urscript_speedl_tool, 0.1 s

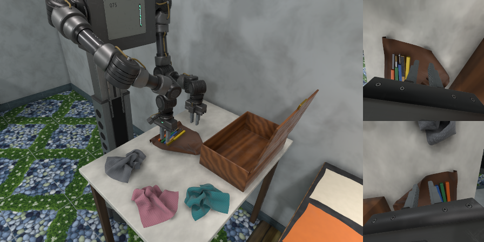R -55 733 903, -3 100 -4, -78 0 63, 25. L 100 732 1054, 0 100 -1, 78 -1 -63, 24. Base. Camera 822, 2 57 82, 100 -4 0

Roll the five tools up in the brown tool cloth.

speedl(in_tool([-0.022, 0.109, 0.010, 0.00, 0.00, 0.00]), a=5) # right
rq_move(197) # right
speedl(in_tool([0.016, -0.124, 0.010, 0.00, 0.00, 0.00]), a=5) # left
rq_move(198) # left
set_base([0.000, 0.000, 0.00])
